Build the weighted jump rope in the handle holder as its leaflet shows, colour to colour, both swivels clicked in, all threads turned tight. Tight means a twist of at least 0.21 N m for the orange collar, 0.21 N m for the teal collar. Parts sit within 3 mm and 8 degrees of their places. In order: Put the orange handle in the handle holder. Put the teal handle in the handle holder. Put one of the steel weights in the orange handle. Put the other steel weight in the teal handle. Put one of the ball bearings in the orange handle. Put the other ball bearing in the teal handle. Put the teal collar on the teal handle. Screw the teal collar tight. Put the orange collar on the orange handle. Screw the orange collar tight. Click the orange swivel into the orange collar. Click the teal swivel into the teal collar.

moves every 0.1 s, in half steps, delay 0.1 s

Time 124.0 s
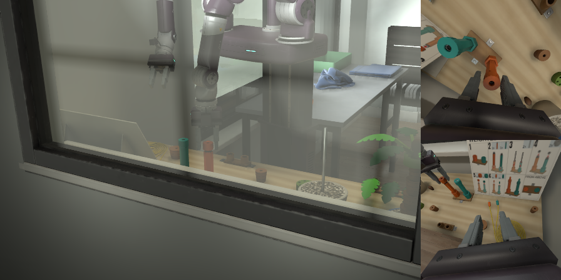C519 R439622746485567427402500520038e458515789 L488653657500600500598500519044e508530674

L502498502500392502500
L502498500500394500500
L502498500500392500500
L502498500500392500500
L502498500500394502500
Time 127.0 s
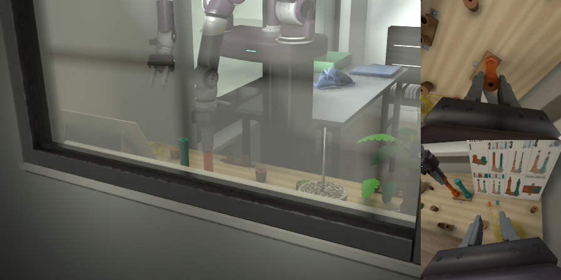C519 R439622746485567427402500520038e458515789 L488653657500600501463501407032e508531674

L500498500498606502500
L500498500498608502500
L500498500498608502500
L500498498498608502500
L500498498498606502500
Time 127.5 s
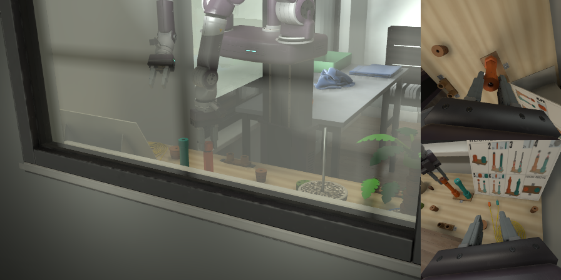C519 R439622746485567427402500520038e458515789 L488653657501600500401501484032e508531674

L500498500500606502500
L500498500500600502500
L500498500500562502500
hold
hold
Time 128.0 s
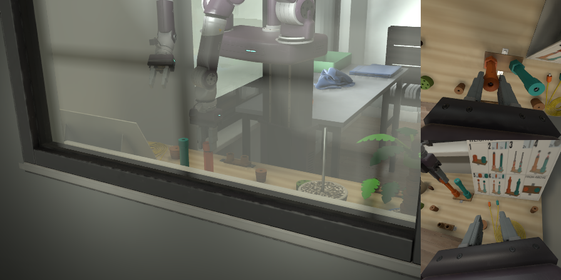C519 R439622746485567427402500520038e458515789 L488653657501600500419501559032e508531674

hold
L502498502498454504512
L502498502497410506500
L502498502500394504500
L500498500502392502500
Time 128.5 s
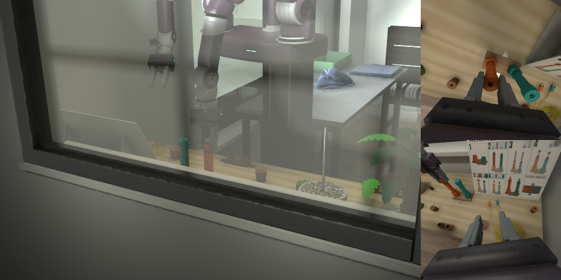C519 R439622746485567427402500520038e458515789 L488653657500600499402500518032e508530675

L498498500502392502500
L500498502500392502500
L502498502500394502500
L504498502502394502500
L504500500502394500500
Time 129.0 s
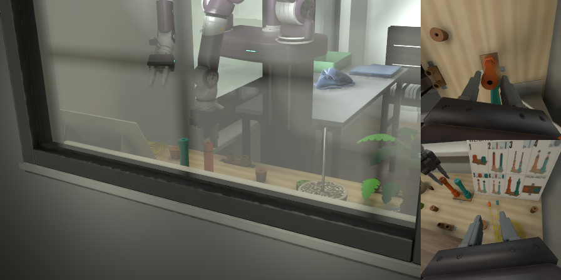C519 R439622746485567427402500520038e458515789 L487653657499600499434498425044e508530675

L504500500502394500500
Re502500500 L502498500502394502500e494498495
R502498500 L502498500502394502500
L502500500502394500500
L502500500502394500500
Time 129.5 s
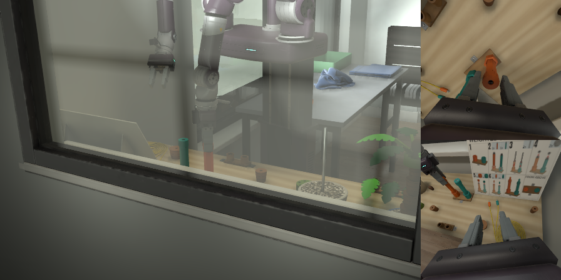C519 R439622746485567427402500520038e458515789 L488653657499600499530500405044e508530674

L502496502500394502500
L502496502500394502500
L502498500502392502500
L504500500502394500500
L502500500502394500500
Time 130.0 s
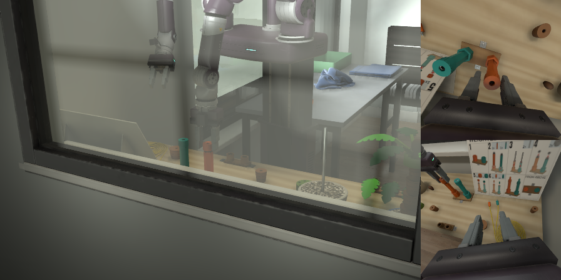C519 R439622746485567427402500520038e458515789 L488653657499600499597501477044e508530674

L502498500502394502500
L502498500502394502500
L502498502502392502500
L502498502500394500500
L502498500500394500500
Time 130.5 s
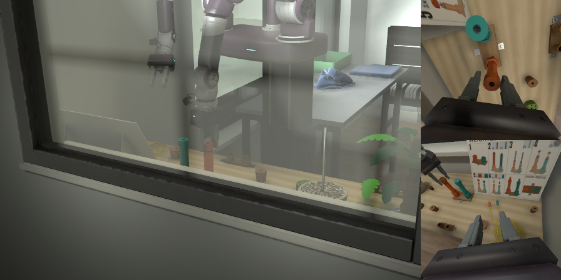C519 R439622746485567427402500520038e458515789 L488653657499600500570501572044e508530674

L502498500502394502500
L502498500502394502500
L504500500500394500500
L502500500500402500500
L502498500500438502500
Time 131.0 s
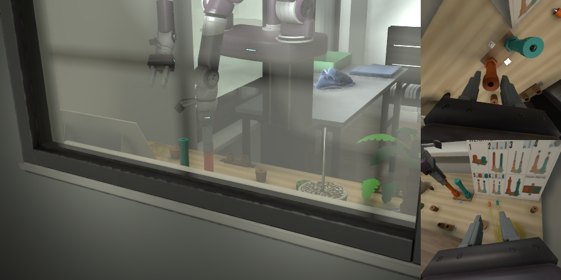C519 R439622746485567427402500520038e458515789 L488653657499600499476501597044e508530674

L502498502500486500478
L502498502500544500500
L502498500500588500500
L502498500498604500500
L502498500498608500500
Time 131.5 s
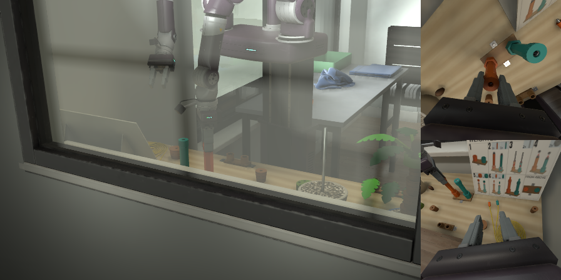C519 R439622746485567427402500520038e458515789 L488653657499600500502500600031e508530674

L502498498498608500500
L502498498498608500500
L502498498496608500500
L500498498496608502500
L500498496496606502500
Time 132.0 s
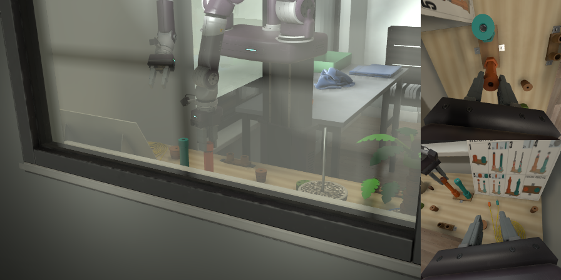C519 R439622746485567427402500520038e458515789 L488653657500600500587500549032e508530674

L500498496496606502500
L498498498496608502500
L498498498498608502500
L498498498498608502500
L498498498498606502500
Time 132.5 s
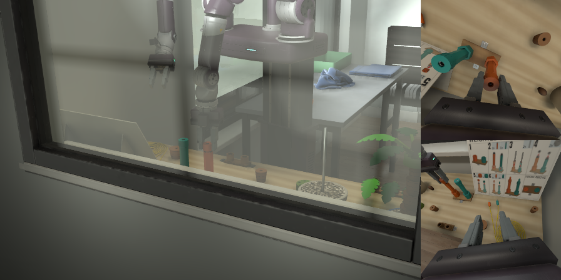C519 R439622746485567427402500520038e458515788 L488653657500600500587500450031e508530674

L498498498498608502500
L498498498498608502500
L498498498496608502500
L498498500496608502500
L500498500496606502500
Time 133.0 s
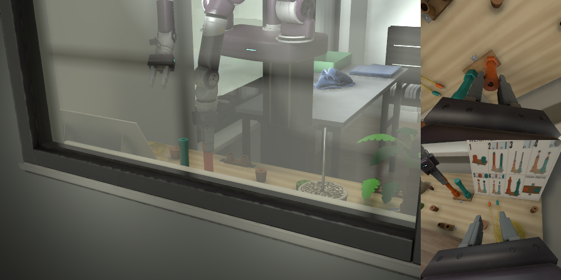C519 R439622746485567427402500520038e458515788 L488653657500600500501500400032e508530674

L500498498498606502500
L500498498498608502500
L500498498496608502500
L498498498496608502500
L498498498496608502500
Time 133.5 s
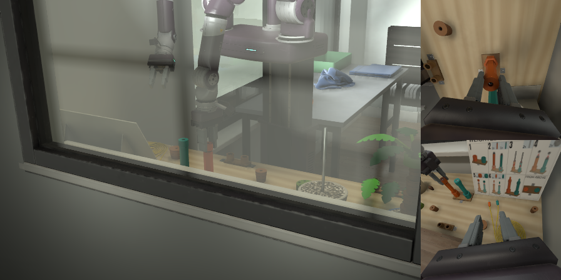C519 R439622746485567427402500520038e458515789 L488653657500600500415500447031e508531674

L500498500496608504500
L500498500498606504500
L500498500498606502500
L498498500498600502500
L500498500498562502500
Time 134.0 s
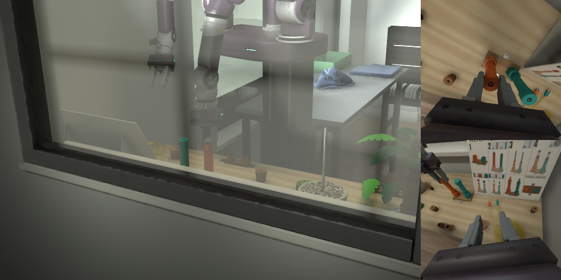C519 R439622746485567427402500520038e458515789 L488653657500600500411500546031e508531674

hold
L500498500500504504500
hold
hold
L500498500500454502512
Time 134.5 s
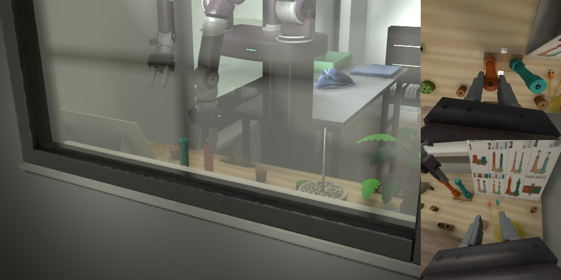C519 R439622746485567427402500520038e458515789 L488654657500600500421500561031e508531674

L500498502500406502500
L500498502500392502500
L502498502502394500500
L504498500502392500500
L504500500500392500500
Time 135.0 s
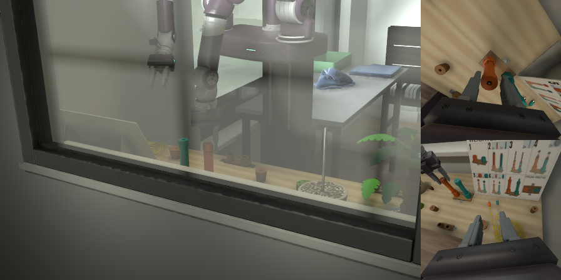C519 R439622746485567427402500520038e458515789 L487653657499600500402499479044e508531674

L502500500500392502500
L502498502502394502500
L504498502502394500500
L502498500502392500500
L502498500500392500500
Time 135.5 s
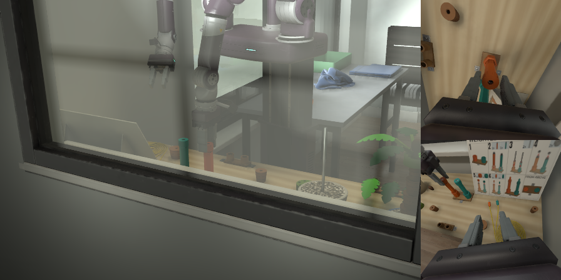C519 R439622746485567427402500520038e458515789 L488653657499600500468499405044e508531674

L502498500500392500500
L502498500502392502500
L502498500502394502500
L504500500502392500500
L502500502502392500500
